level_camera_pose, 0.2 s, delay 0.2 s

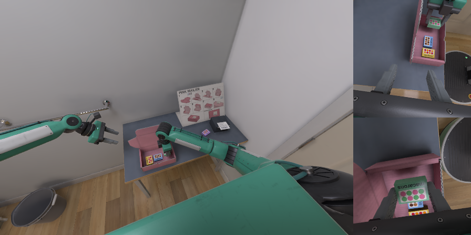R -64 690 376, 0 100 1, 30 1 -95, 55. L -337 549 376, 62 77 18, 28 0 -96, 55. Base. Camera 1555, 0 72 70, 100 0 0
R484673344500600501530501405055 L416637344562577518528500404055 B500500500

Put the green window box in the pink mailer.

R484677344500600501530501405053 L416637344561577518529500404055
